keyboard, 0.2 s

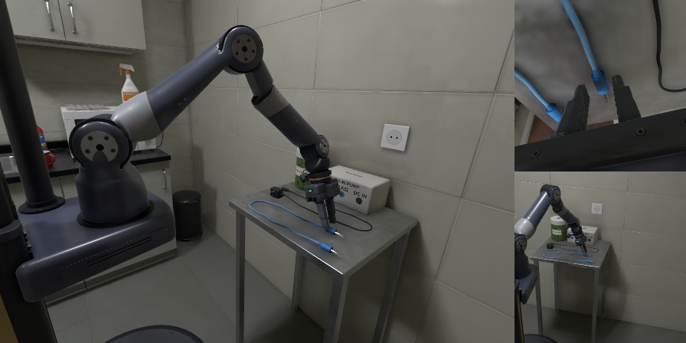R 225 367 652, 23 93 -28, 75 2 66, 30. Base. Camera 402, 1 31 95, 100 -3 0

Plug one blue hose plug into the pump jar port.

> d4 f11 s4
